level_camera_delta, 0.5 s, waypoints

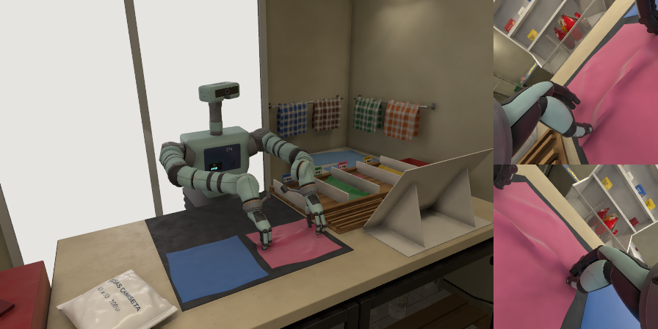R 29 582 944, 0 100 -2, 38 -2 -92, 0, tips 13 35 103, 17 47 104, 3 47 104. L 205 571 1021, 0 100 -1, -37 1 93, 41, tips 13 -13 105, 18 -66 105, 3 -66 105. Base. Camera 589, -2 31 95, 100 5 0

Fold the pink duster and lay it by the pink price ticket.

R500500500t502513494i500492497m500496498 L500512501500500500501t500500500i500500500m500500500 B500500500
